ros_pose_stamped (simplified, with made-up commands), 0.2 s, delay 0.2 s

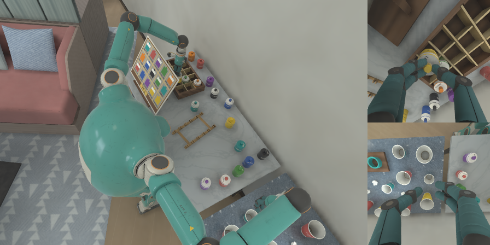R 334 -542 1109, -1 0 -100, 0 100 0, 25, tips 0 -21 145, 12 20 147, -12 20 147. L 470 388 931, -2 -1 -100, 77 64 -2, 8, tips 0 13 145, 12 -11 147, -12 -11 146. Base. Camera -72 -479 1970, 32 42 -85, 87 -48 9
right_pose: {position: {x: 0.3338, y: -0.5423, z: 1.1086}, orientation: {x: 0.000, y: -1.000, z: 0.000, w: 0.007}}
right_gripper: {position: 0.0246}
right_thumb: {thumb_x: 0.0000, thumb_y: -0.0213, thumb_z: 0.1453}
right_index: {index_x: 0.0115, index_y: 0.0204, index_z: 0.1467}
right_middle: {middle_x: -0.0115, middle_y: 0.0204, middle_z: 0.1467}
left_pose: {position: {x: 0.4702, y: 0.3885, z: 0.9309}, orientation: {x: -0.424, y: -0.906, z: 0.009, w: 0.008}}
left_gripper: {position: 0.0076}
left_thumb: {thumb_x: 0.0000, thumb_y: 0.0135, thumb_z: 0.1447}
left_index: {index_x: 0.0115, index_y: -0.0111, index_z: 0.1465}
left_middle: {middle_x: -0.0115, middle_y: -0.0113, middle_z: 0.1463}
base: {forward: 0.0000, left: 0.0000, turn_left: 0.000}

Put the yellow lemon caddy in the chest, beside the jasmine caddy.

right_pose: {position: {x: 0.3339, y: -0.5423, z: 1.1085}, orientation: {x: 0.000, y: -1.000, z: 0.000, w: 0.007}}
right_thumb: {thumb_x: 0.0000, thumb_y: -0.0218, thumb_z: 0.1447}
right_index: {index_x: 0.0115, index_y: 0.0208, index_z: 0.1469}
right_middle: {middle_x: -0.0115, middle_y: 0.0208, middle_z: 0.1470}
left_pose: {position: {x: 0.4716, y: 0.3896, z: 0.8991}, orientation: {x: -0.432, y: -0.902, z: 0.008, w: 0.012}}
left_gripper: {position: 0.0000}
left_thumb: {thumb_x: 0.0000, thumb_y: 0.0038, thumb_z: 0.1407}
left_index: {index_x: 0.0115, index_y: -0.0029, index_z: 0.1432}
left_middle: {middle_x: -0.0115, middle_y: -0.0034, middle_z: 0.1433}
